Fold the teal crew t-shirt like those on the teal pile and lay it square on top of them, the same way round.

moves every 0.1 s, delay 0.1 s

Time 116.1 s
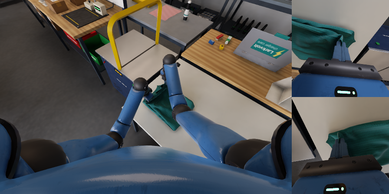C560 R538676382510599502572495431004e544633302 L503676346520597513429505570004e457649271 E500560

R497516503495500498500 L497517502492500500500
R497516502496500498500 L498516502493501500500
R497515502496501498500 L498515501494501500500
R498513502496501498500 L498514501494500500500
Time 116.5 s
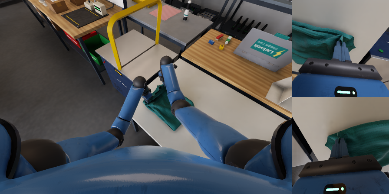C560 R537684383513599494571487431004e542629307 L502684347520598501429514569004e458647275 E500560

R498511502497500498500 L499511501495500501500
R499506501 L499506500497501501500
R500502500
hold
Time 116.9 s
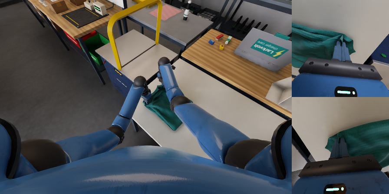C560 R536688384515598491571483431004e541625310 L501688347519598495430517569004e458646278 E500560

hold
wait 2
L500501500
hold
hold
